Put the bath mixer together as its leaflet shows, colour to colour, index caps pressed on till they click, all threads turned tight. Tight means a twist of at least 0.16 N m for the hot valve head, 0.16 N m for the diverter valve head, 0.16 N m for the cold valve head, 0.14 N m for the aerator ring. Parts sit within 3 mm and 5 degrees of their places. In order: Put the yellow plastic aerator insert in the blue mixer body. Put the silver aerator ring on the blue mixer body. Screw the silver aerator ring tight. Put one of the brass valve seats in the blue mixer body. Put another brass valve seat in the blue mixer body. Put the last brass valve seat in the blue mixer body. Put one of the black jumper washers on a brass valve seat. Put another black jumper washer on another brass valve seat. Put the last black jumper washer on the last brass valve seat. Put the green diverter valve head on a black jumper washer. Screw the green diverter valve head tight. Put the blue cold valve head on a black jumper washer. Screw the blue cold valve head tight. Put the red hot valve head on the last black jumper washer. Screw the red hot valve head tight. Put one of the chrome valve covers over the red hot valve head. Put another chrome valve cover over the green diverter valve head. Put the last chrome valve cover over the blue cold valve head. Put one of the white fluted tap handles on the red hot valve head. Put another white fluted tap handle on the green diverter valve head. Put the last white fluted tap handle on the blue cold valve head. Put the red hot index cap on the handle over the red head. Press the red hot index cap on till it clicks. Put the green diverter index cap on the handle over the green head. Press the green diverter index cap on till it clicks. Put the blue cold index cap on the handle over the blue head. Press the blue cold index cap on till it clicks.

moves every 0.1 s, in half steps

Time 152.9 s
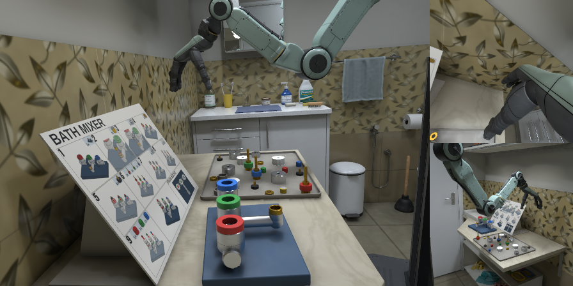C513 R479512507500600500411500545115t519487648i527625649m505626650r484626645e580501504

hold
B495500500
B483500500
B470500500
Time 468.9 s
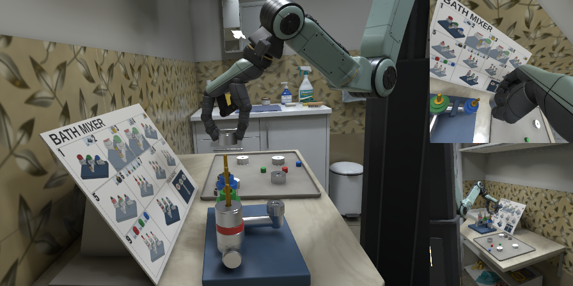C513 R505535418500600501411500545036t519528649i531583650m508584650r486552567e601513450

R490494395t502510498m500495498
R492498399
R492500405
R493500418498500501500
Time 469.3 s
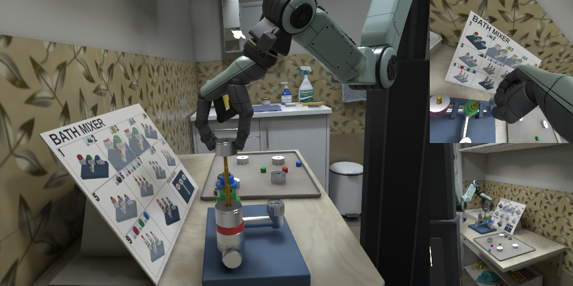C513 R503535393500600501411500545036t520528649i531583650m508583650r486552567e594507437

R494502435
R497506458
R498508475
R498506490t501509499i499495499m500497499
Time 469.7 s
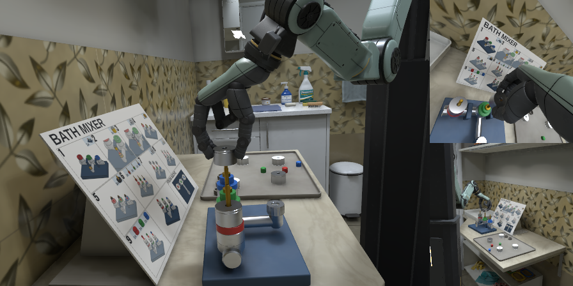C513 R502536384500600501411500545036t520528649i531583650m508583650r486552567e592503431

Rt501507499i499496499
hold
hold
R500500500
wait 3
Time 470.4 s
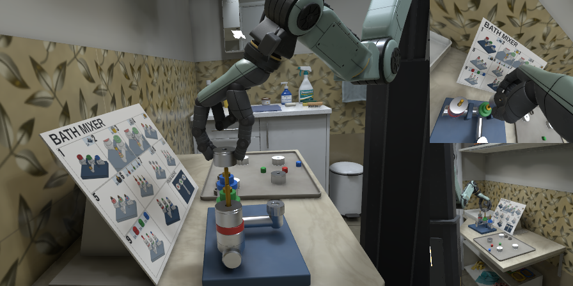C513 R502537384500600500411500545036t520528649i531583650m508583650r486552567e592503431

R503518501
R503534501
R501536502
R500526500t500508498r500500501
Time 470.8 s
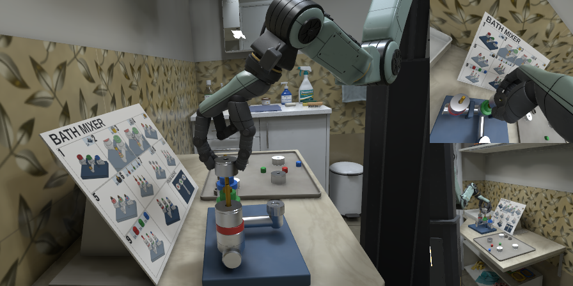C513 R502543384500600500411500545036t520528649i531583650m508583650r486552567e593504432

R500518500
R500512500
R500510500
R500508500
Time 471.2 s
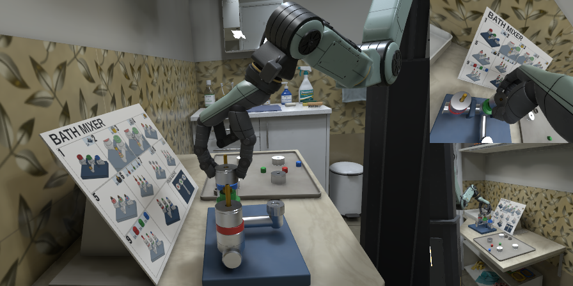C513 R502546384500600500411500545036t520528648i531583650m508583650r486552568e593504432

hold
hold
hold
R500514500
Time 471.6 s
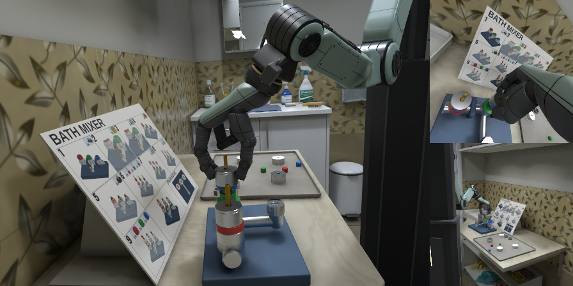C513 R502547384500600500411500545036t520528648i531583650m508583650r486552568e593504433

R500528500
R500532500
R500528500
R501522502
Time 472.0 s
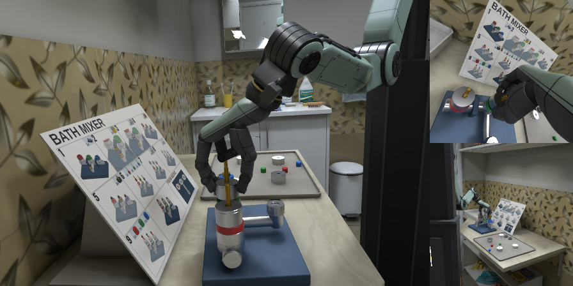C513 R502553384500600500411500545036t520528648i531583650m508583650r486552568e594505433

R500512500t500506499i500497499m500498499
Rt500502500i500499500m500499500
Rt500499500i500501500m500501500
hold
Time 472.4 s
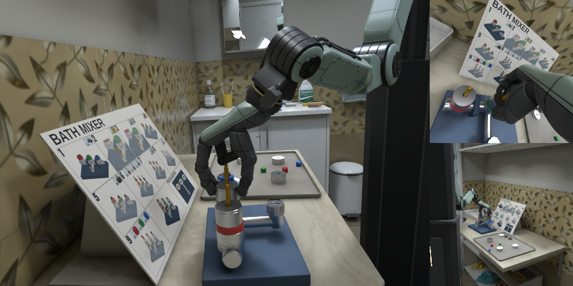C513 R502555384500600500411500545039t520526649i531584650m508584650r486552568e594505433

Rt500499500i500501500m500501500
Rt500499500i500501500m500501500
Rt500497500i500503500m500503500
Rt500494500i500507500m500507500r500499503
Rt500495500r501498507
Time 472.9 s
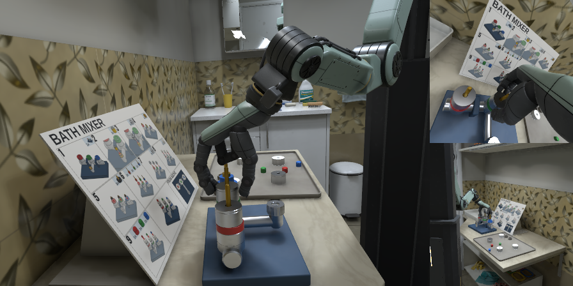C513 R502555384500600500411500545049t520522649i531590650m508590650r486551570e594505433

Rr501497508
Rr500499506
Rr500499504
Rr500500503
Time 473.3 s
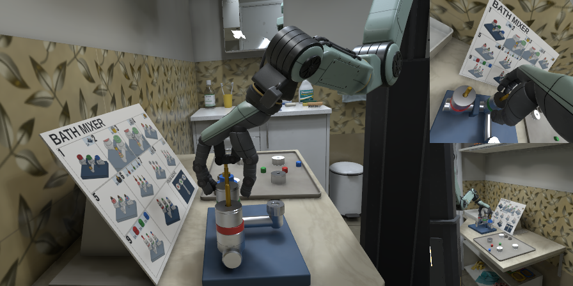C513 R502555384500600500411500545053t520520649i531592650m508592650r486548578e594505433

hold
hold
R503480501500504500500
R507458506500506500500i500501500m500501500
R516438517500508500500
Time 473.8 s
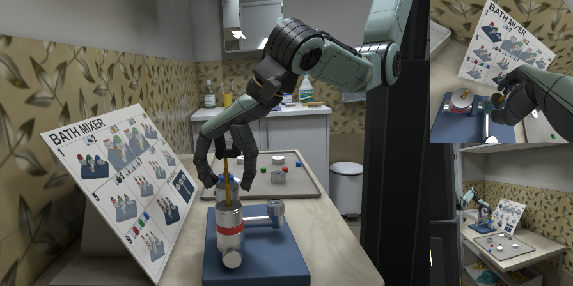C513 R503550385500600500412500547053t520520649i531592650m508592650r487549580e594505433

R531432532500510500500
R545446555500510500500
R555466574501510497500
R559488583501512497500
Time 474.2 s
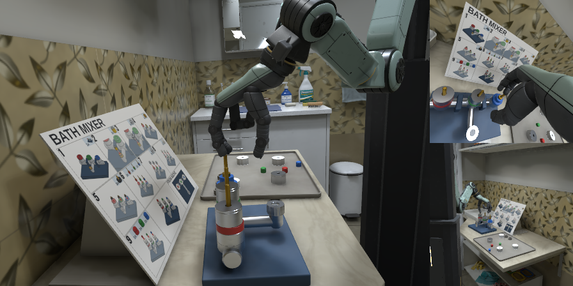C513 R510539394499600500415500552054t520520649i531593650m508593650r487549580e600510439

R557504589502512499500
R556518591502512499500
R553524590502512499500
R551530589501512497500
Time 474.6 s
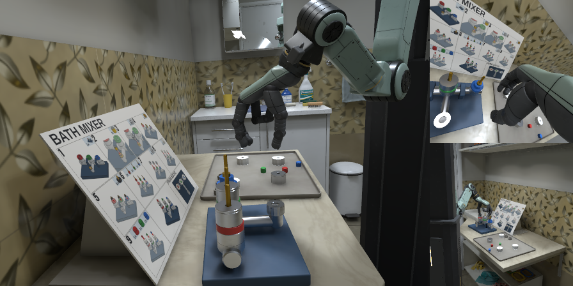C513 R524541416499600500420500561054t520520649i531593650m508593650r487549580e612517452

R549534590501512497500
R546538589502510499500
R544542588502510499500
R541544587500512500500
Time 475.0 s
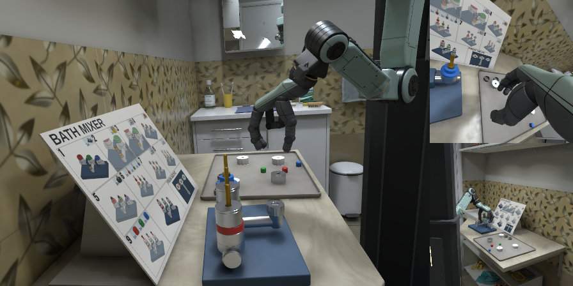C513 R535549436500600500426500567054t520520649i531593650m508593650r487549580e627520465

R539546586500512500500
R533548582502512499500
R526550576503512501500
R518548562503510501500
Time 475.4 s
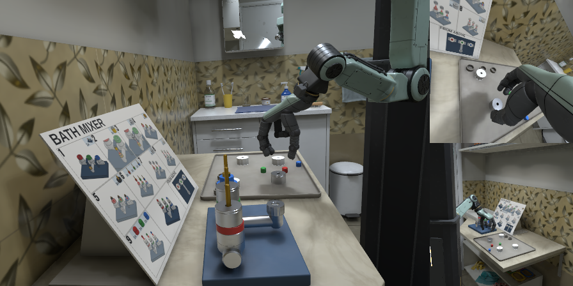C513 R542560454500600499432501573054t520520649i531593650m508593650r487549580e640520474

R510542548502510499500
R499532529500510500500
R492524512501506502500
R493512503
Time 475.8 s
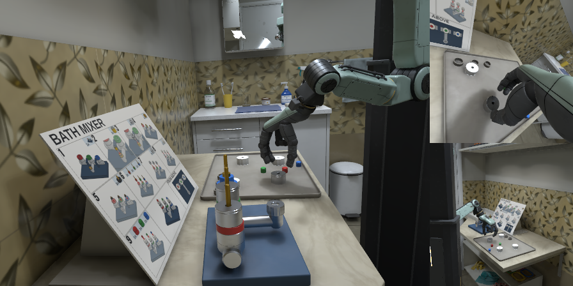C513 R542568461500600499437500578054t520520649i531593650m508593650r487549580e643520475

hold
R500500500
hold
hold
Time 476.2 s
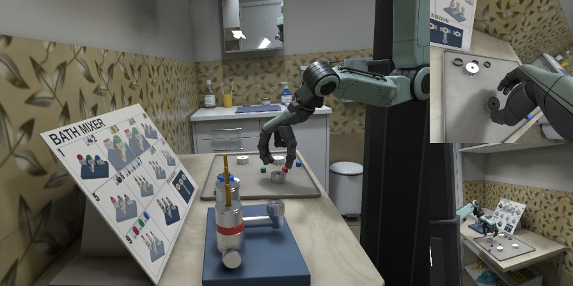C513 R542568461500600500437500578054t520520649i531593650m508593650r487549580e643520475

R500516500
R500532500
R500536500
R500532500500502500500
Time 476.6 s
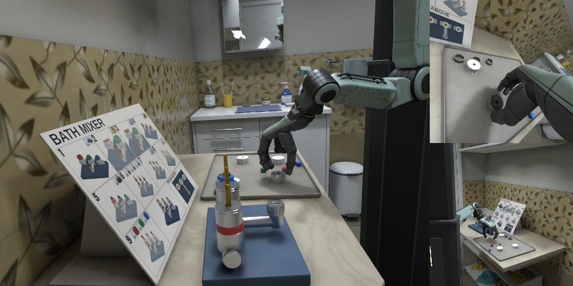C513 R542574461500600500437500578054t520520649i531593650m508593650r487549580e644520475

R500526500
R500518500500500500500
R502510499
hold
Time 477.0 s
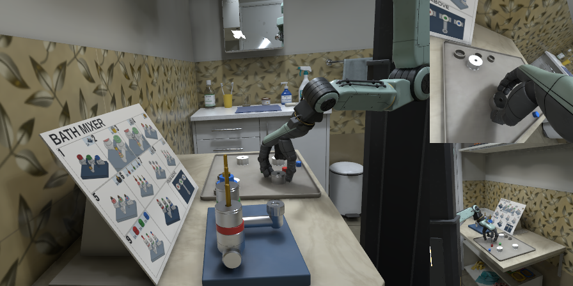C513 R542578461500600500437500578054t520520649i531593650m508593650r487549580e643520475

R500500500
Rt500502500i500498500m500498500
Rt500505500i500494500m500495500
Rt500509500i500491500m500492500
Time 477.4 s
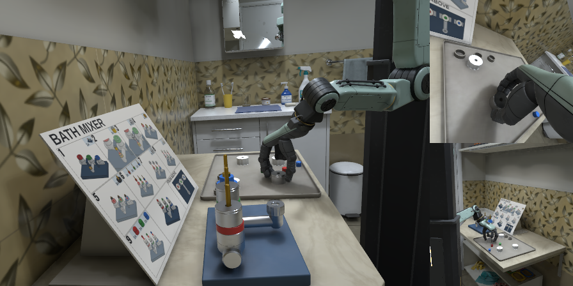C513 R542578461500600500437500578047t520523649i531589650m508589650r487549580e643520475

Rt500504500i500494500m500495500
Rt500504500i500494500m500495500
Rt500499500i500499500m500499500
Rt500503499i499497499m500499499r500500499
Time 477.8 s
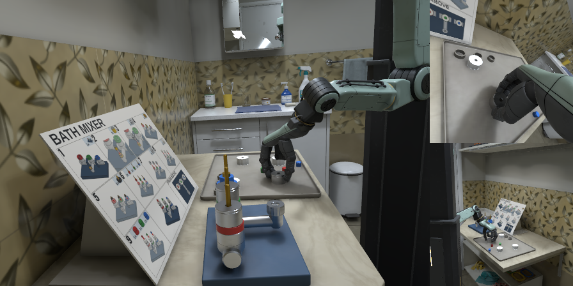C513 R542578461500600500437500578039t520526649i531584650m508585650r487549580e643520475

Rt500508499i499496499m500498499r500500496
Rt500509498m500497499
Rt501509498i500495499m500496499r500500496
Rm500495499r500500497
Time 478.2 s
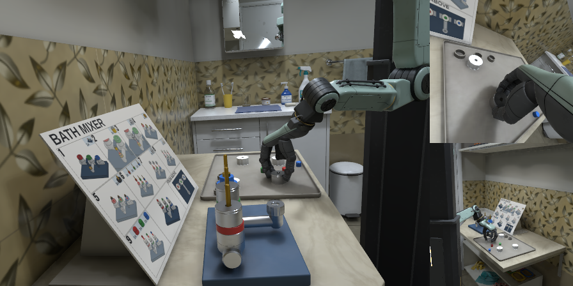C513 R542578461500600500437500578036t519528648i531583650m508584649r487549575e643520475

Ri499494499r500500497
Rt501509499r500501497
R499498498r500501497
R498484494500498500500r500501497
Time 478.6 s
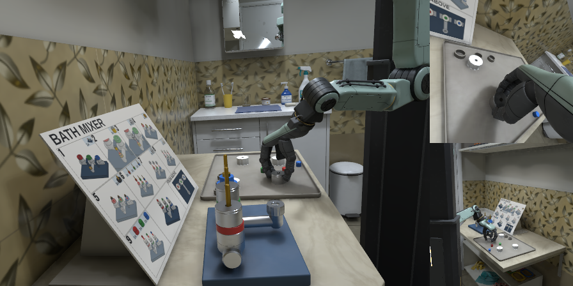C513 R542577461500600500437500578036t519528649i531583650m508583649r487550571e643520475

R493466490500496500500r500501497
R480450474500492500500
R466440456500490500500r500501498
R455436441500490500500
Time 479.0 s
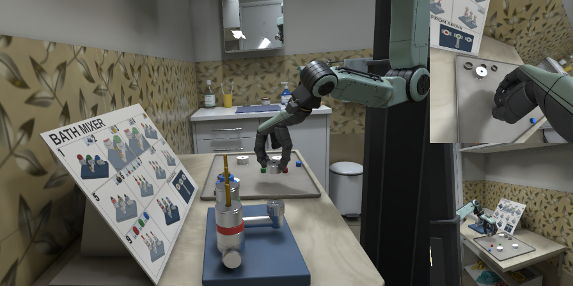C513 R537566454500600500433500574036t519528649i531583650m508583649r486551568e638521473

R449436430499492498500
R447438427499492498500
R447440427500490500500
R447442427500490500500
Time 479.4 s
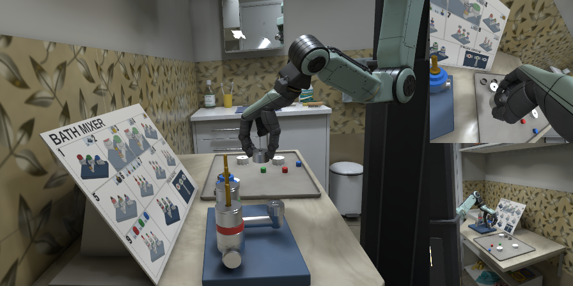C513 R526554440500600500428500570036t519528649i531583650m508583649r486551567e622520464

R445444426500490500500
R444446424498490501500
R444448424498490501500
R445450426500490500500
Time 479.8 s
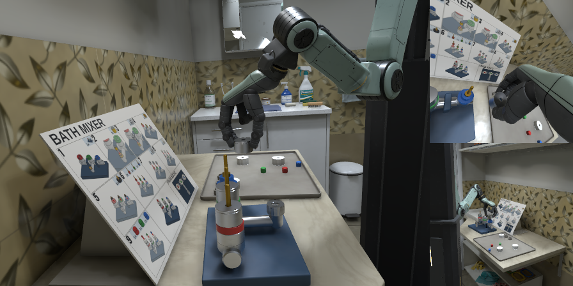C513 R514542423500600500423500564036t519528649i531583650m508583649r486551567e607515452

R448456429500490500500
R456470436498490501500
R463482448498490501500
R478498468498492501500
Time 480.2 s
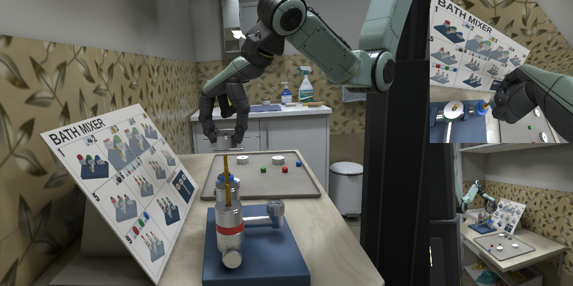C513 R503535407500600501418500557036t519528649i531583650m508583649r486551567e595509442

R489512485498494501500
R497512497
R500504500
hold
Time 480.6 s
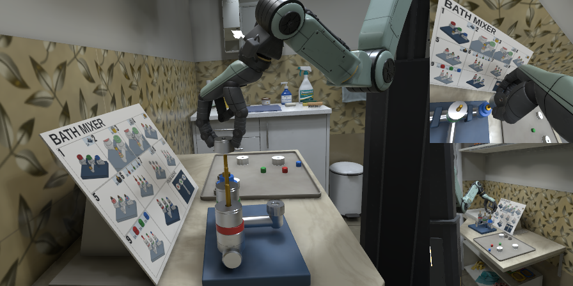C513 R502537406500600500417500556036t519528649i531583650m508583649r486551567e595508441

hold
hold
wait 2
R501520502
R501536502
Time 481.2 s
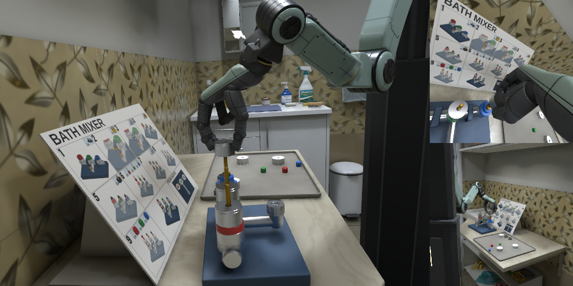C513 R503540406500600500417500556036t519528649i531583650m508583649r486551567e595509442

R501536502
R500526500
R500518500
R500512500
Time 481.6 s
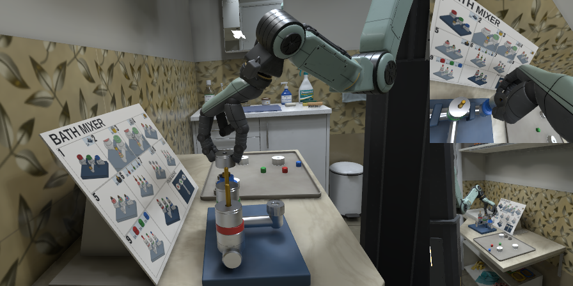C513 R502545406500600500417500556036t519528649i531583650m508583649r486551567e597510443

R500510500
R500508500
R500504500
hold
hold
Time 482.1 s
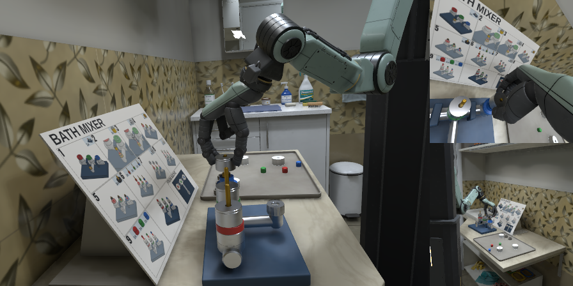C513 R502547406500600500417500556036t519528649i531583650m508583649r486551567e597510443

R500514500
R500528500
R500532500
R500528500
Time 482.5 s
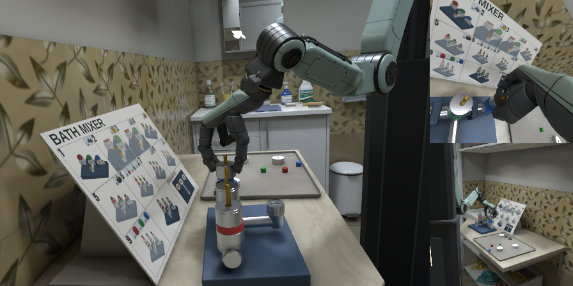C513 R502551406500600500417500556036t519528649i531583650m508583649r486551567e598510444

R500520500
R500512500t501507499i500496499m500497499
Rt500503500i500499500m500499500
Rt500499500i500501500m500501500
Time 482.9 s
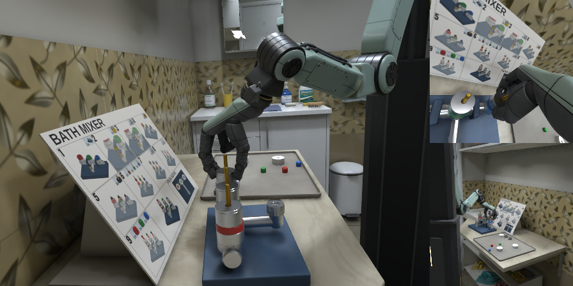C513 R502554406500600500417500556037t519527649i531583650m508584650r486551567e598510444

hold
R500502500t500499500i500501500m500501500
Rt500499500i500501500m500501500
Rt500497500i500503500m500503500
Rt500494500i500508500m500507500r500499503
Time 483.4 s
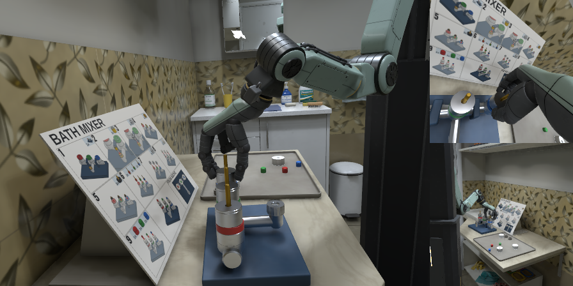C513 R502555406500600500417500556041t519525649i531585650m508586650r486551567e598511444

Rr500498507
Rr500497508
Rt500499500r500499507
Rr500500505
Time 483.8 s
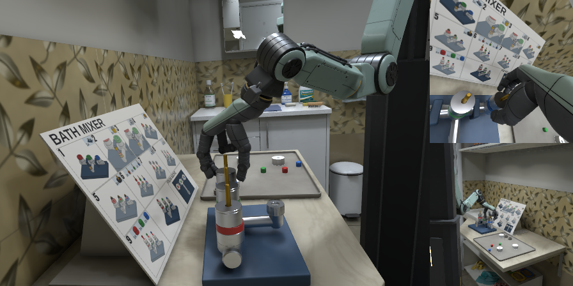C513 R502555406500600500417500556053t519520649i531592650m508592650r487548576e598511444

hold
Rr500500502
hold
hold
R513494516
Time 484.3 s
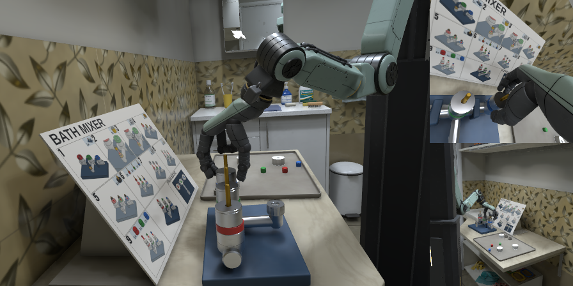C513 R502555406500600500417500556053t519520649i531592650m508592650r487549579e598511444

R528492536m500501500
R537496562
R540502583
R539508597
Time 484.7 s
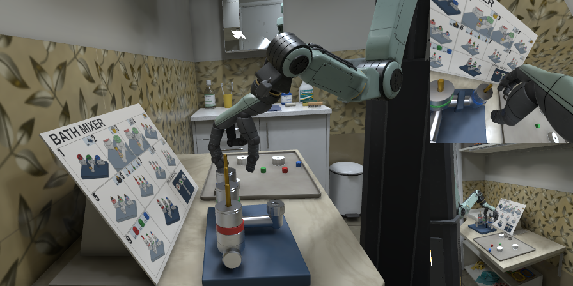C513 R510554419500600500417500556054t519520649i531592650m508593650r487549579e607516453

R534510601
R529510605502502499500
R527512606
R526512606
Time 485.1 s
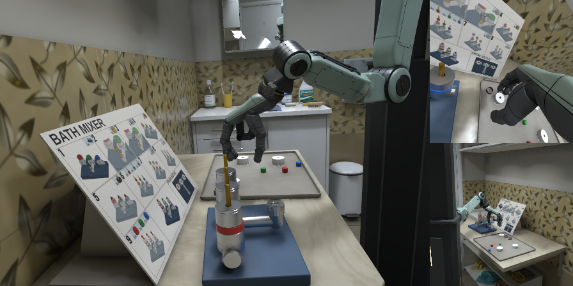C513 R516556440500600500417500556054t519520649i531592650m508593650r487549579e620520464

R523512605
R521514606
R519516607
R517514606
